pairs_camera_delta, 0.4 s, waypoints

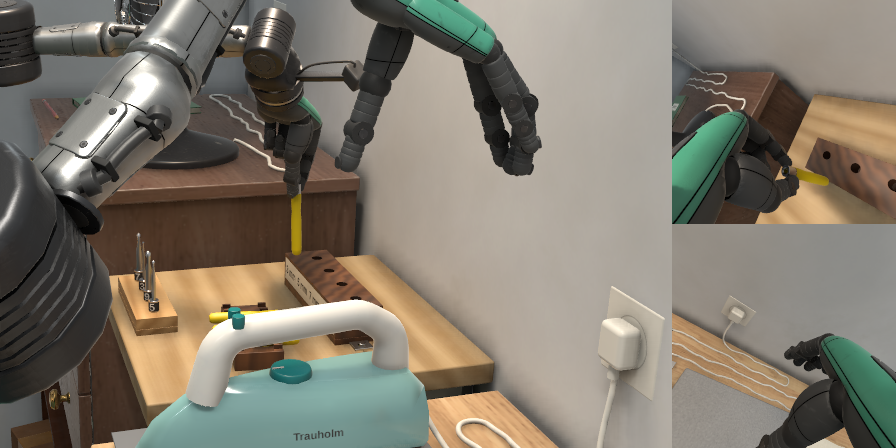R 67 -50 726, -4 95 30, 97 -3 22, 96, tips 15 -12 123, 21 106 124, 4 106 125, -13 107 122, -28 104 102. L -52 -51 1319, -10 94 32, -28 29 -92, 1, tips 15 -35 124, 16 -59 125, 6 -44 68, -10 -42 61, -21 -40 55. Base. Camera 1311, 4 -95 -30

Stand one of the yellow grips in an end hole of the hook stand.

R: position x=+0 y=+0 z=+0 thumb thumb_x=+0 thumb_y=+0 thumb_z=+0 | L: position x=+28 y=-5 z=+31 rotation rx=+0.3 ry=+1.2 rz=+0.6 grip=-1 thumb thumb_x=+1 thumb_y=-4 thumb_z=-1 index index_x=+1 index_y=+3 index_z=-1 middle middle_x=+0 middle_y=+0 middle_z=+0 ring ring_x=+0 ring_y=+0 ring_z=+0 little little_x=+0 little_y=+0 little_z=+0 | base forward=+0 left=+0 turn_left=+0.0
